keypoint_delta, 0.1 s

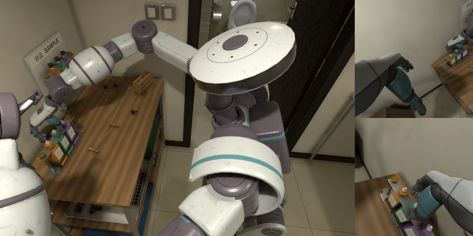R -591 778 670, 0 100 1, -91 0 -41, 49, tips 21 20 153, 34 89 155, 9 90 154. L -404 455 276, 0 100 0, 98 0 -20, 119, tips 21 14 152, 30 -130 154, 6 -130 154. Base. Camera 1761, 1 70 71, 100 -1 0

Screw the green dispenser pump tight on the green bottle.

R486500487492500497506500504t501508500i500500500m500500500 L500500500499500500499500500 B500500500
